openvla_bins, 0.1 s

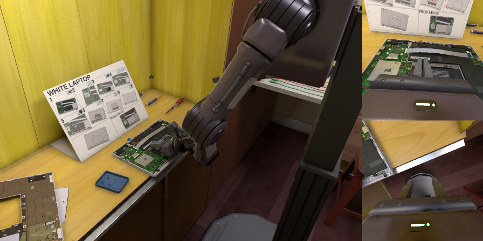R 178 -20 1273, -16 75 64, 77 -31 56, 50. L -112 99 1167, -79 4 62, 54 -42 72, 4. Base. Camera 1501, 5 -84 -54

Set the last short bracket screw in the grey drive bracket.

128 128 128 128 128 128 117 128 129 128 128 128 128 0 128 128 128
